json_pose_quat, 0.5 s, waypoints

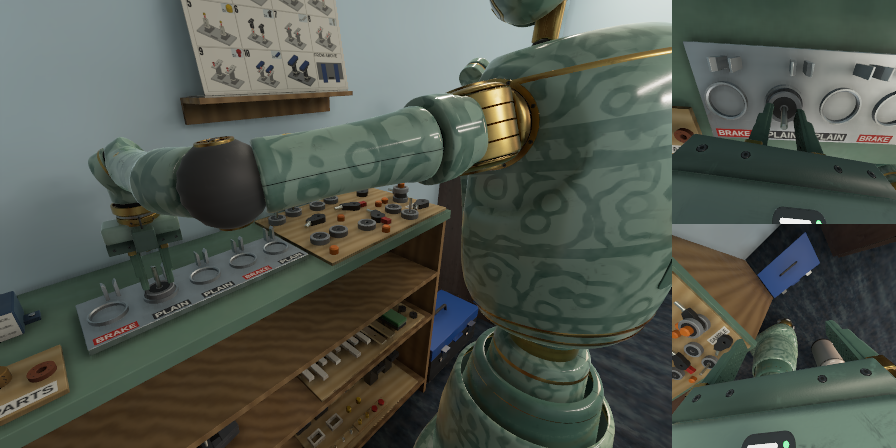R 409 -377 178, 0 0 -100, -38 -93 0, 110. L 494 575 49, 0 0 -100, -17 -99 0, 30. Base. Camera -105 662 371, 69 -61 -40, -67 -74 -2
{"right": {"position": [0.409, -0.377, 0.178], "rotation": [0.000, -0.981, 0.191, 0.002], "gripper": 0.110}, "left": {"position": [0.494, 0.575, 0.049], "rotation": [0.000, 0.997, -0.083, -0.002], "gripper": 0.030}, "base": [0.000, 0.000, 0.000]}

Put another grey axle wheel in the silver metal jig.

{"right": {"position": [0.410, -0.377, 0.177]}, "left": {"position": [0.495, 0.572, 0.101], "rotation": [0.000, 0.997, -0.083, -0.001]}, "base": [0.000, 0.000, -0.001]}
